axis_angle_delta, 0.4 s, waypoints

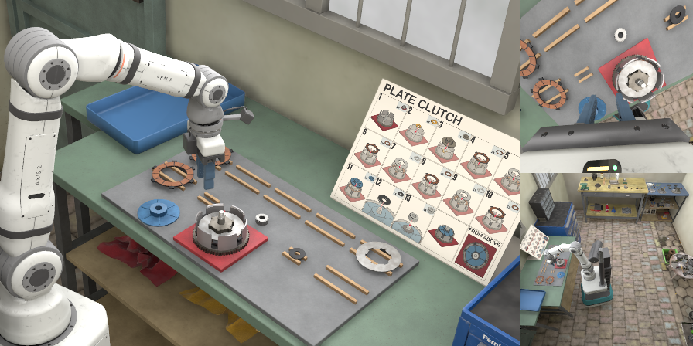R 448 -157 129, 0 -1 -100, -64 -77 1, 35. Base. Camera -766 -903 1176, 72 37 -59, 48 -87 5

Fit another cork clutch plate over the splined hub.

position: 8.4 13.2 -2.9; rotation: -0.02 -0.05 1.00 7.6
base: 0.0 0.0 0.0
